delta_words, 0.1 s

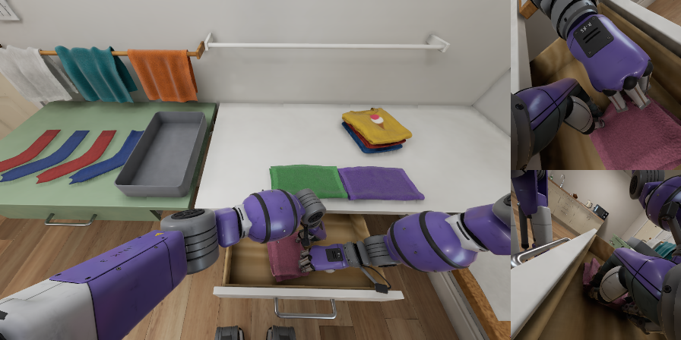R 160 654 121, -37 93 0, -93 -37 1, 3, tips 15 36 124, 21 54 127, 8 54 127, -13 49 122. L 160 652 208, -37 93 0, -93 -37 0, 2, tips 17 -35 124, 22 -52 126, 9 -52 126, -13 -47 122. Base. Head 0 52. Camera 1357, 0 78 62, 100 0 0

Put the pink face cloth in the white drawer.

R right 6 near 1 close 3t505539480i497473487m497485492r501498499 L right 6 tipaway 0 close 2t503460479i496526487m497513493r500499500 B500500500 E500500
